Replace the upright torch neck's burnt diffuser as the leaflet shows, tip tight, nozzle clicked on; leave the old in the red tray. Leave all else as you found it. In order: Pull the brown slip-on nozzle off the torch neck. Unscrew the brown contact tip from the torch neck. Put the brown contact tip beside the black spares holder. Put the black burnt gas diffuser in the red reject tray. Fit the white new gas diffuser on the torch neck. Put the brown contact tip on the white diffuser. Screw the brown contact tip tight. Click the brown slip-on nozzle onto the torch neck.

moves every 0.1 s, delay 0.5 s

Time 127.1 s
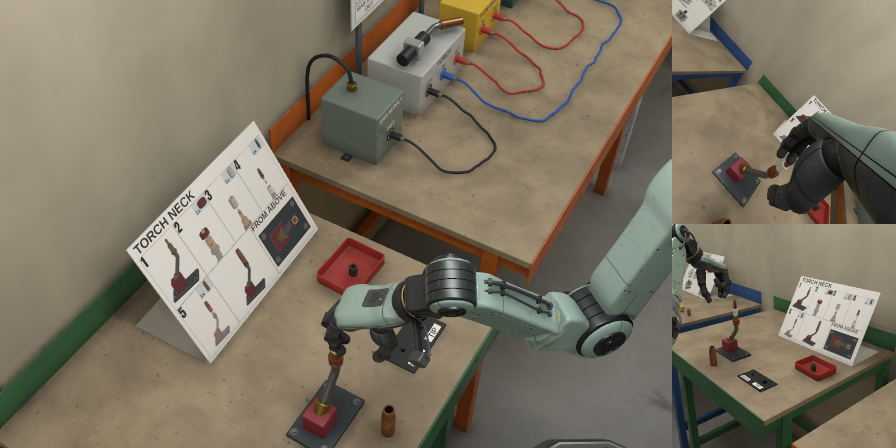C547 R508793453497599512404494529041t520527649i531587650m508588650r487548580e608788465

R509523500504482500500t500499500i500501500m500499500r500500501
R508524501504483499500t500496501m500501501
R507524501504483500500t499494501r500500502
R505524501504483500500
R505524500504483500500
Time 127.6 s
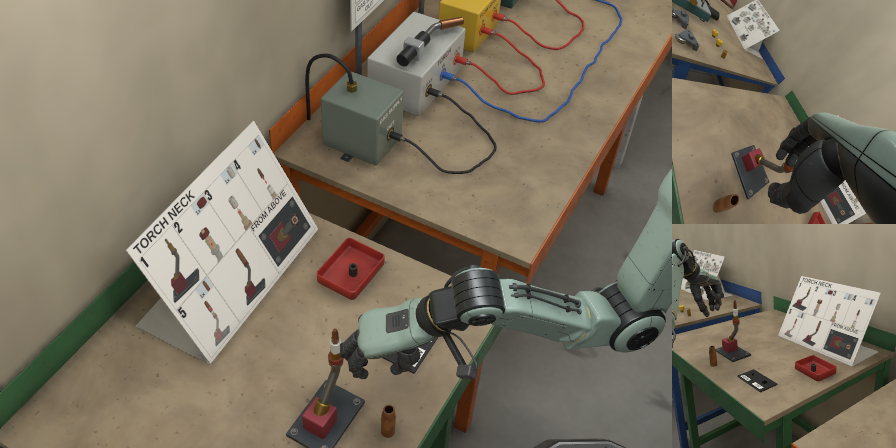C547 R515804451492598519400493495035t520529648i531583650m508584649r487549579e623791470

R504523500503483500500
R504524501503485500500
R502524501503489500500
R501522500502493500500
R501514500500496500500
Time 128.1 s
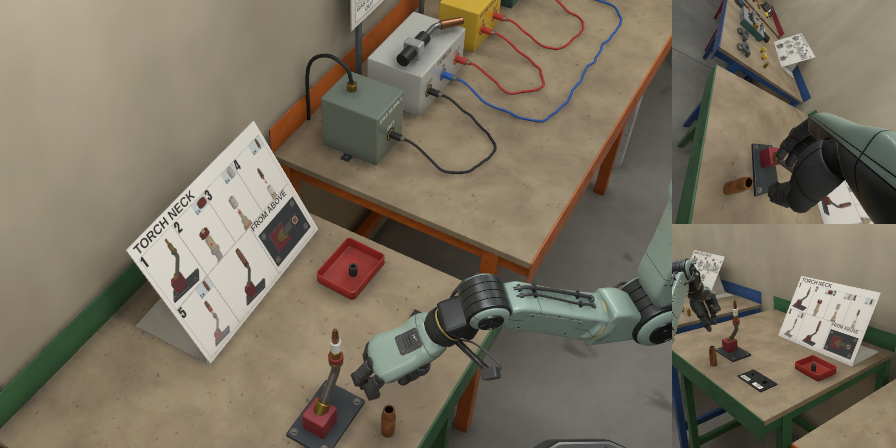C547 R518817452485596524408495462037t519528649i531584650m508584650r487549580e632792473

R501507500
R500504500500500500500
hold
hold
hold
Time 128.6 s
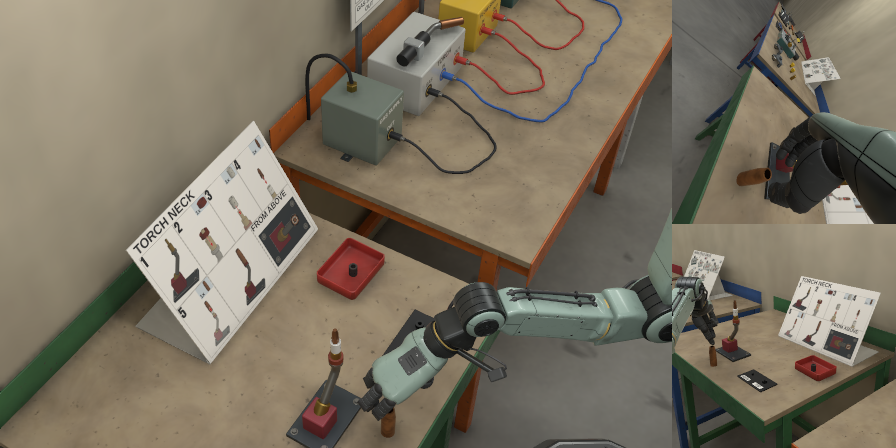C547 R520830452480595525418498442037t519528649i531584650m508584650r487549580e636792474

R500500500
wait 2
R500504501
R500509501
R500514501
R500518501
R500519500
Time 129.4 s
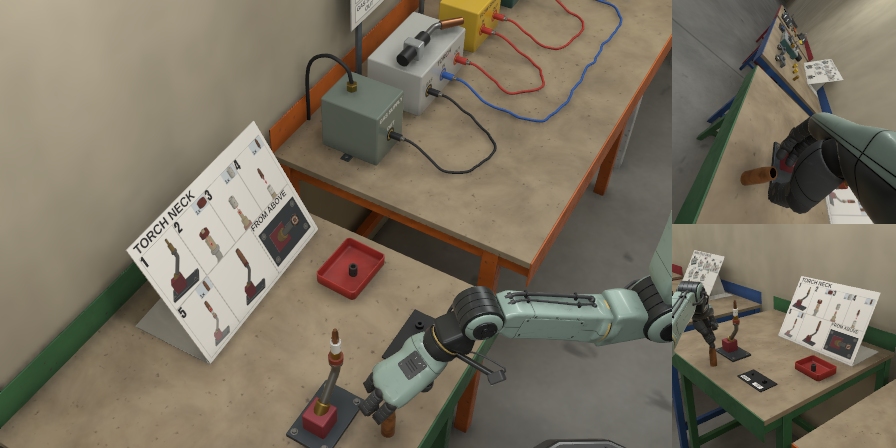C547 R520831452480595525419498442037t519528649i531584650m508584650r487549580e636792474

R500519500t500502500i500499500m500498500
R500514500t500506500i500495500m500494500
R500508500
R501504500t500505500i500495500m500494500
Rt500504500i500495500m500494500
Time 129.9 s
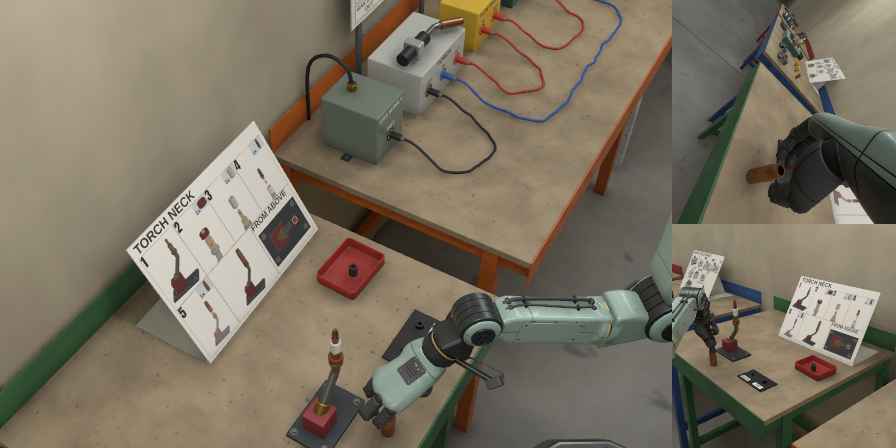C547 R519838453480595525419498442037t519528649i531584650m508584650r487549580e637792474

R500500500t500504500i500495500m500494500
Rt500504500i500495500m500500499
Rt500504499i500499500m500498499r500500499
Rt501509498i499497499m500496498r500500496
Rt501510497i499495498m499494498
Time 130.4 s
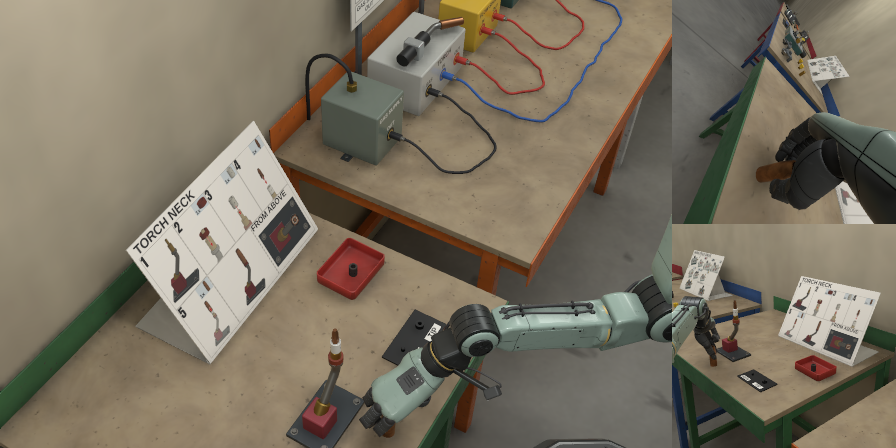C547 R519844453480595525419498442024t520535649i531579650m508577650r487549580e638792474

Rt501509497r500500496
Rt501510497i499493498m500493498r500500497
Rr500500497
Rr500501497
hold
